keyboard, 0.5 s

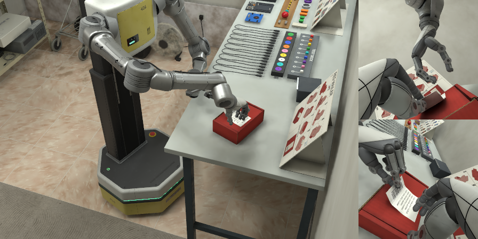R 186 1294 1433, 0 100 1, 70 0 72, 38, tips 14 24 134, 25 78 136, 6 78 135, -11 78 131. L 173 1312 1535, 56 64 -52, -47 76 44, 0, tips 17 -43 134, 18 -55 135, 7 -48 68, -11 -46 60. Base. Camera 2240, -3 67 74, 100 4 0

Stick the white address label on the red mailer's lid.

R> d34 f11 w40 x1 L> f7 w1
